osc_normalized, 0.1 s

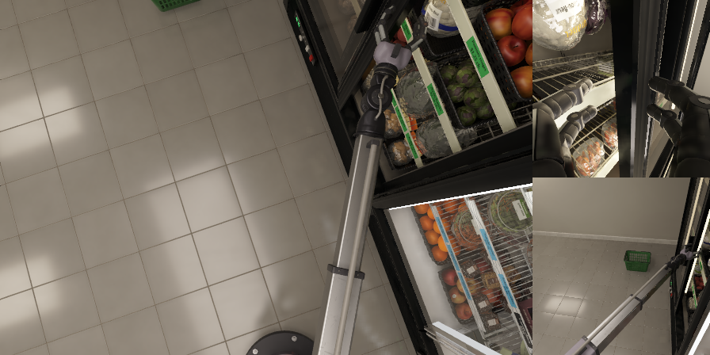R 345 -1322 1219, 10 -100 0, 100 10 0, 63, tips 18 -40 147, 18 39 147, -18 39 147, -18 -39 147. Camera 434 -648 2219, 6 -12 -99, -90 -44 0

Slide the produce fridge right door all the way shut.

[-0.029, -0.003, 0.001, 0.000, 0.000, -0.017, -0.01, 0.000, 0.000, 0.000, 0.000, 0.000, 0.000, 0.000, 0.000, 0.000, 0.000, 0.000, 0.000]
